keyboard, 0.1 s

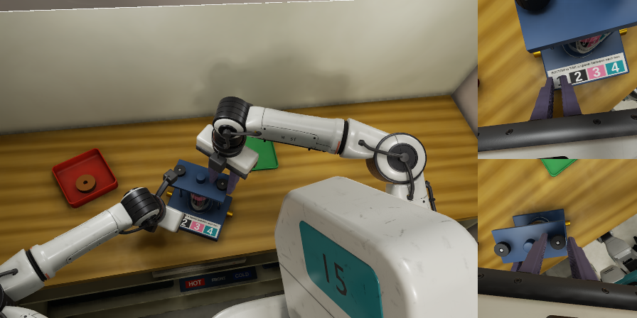R 48 817 438, 0 100 0, 83 0 -55, 40. L -85 952 401, 14 94 32, 92 0 -39, 14. Camera 990, 9 85 53, 99 -11 0

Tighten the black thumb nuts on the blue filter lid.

R> r8 s1 L> a2 r13 s4 q1 z31
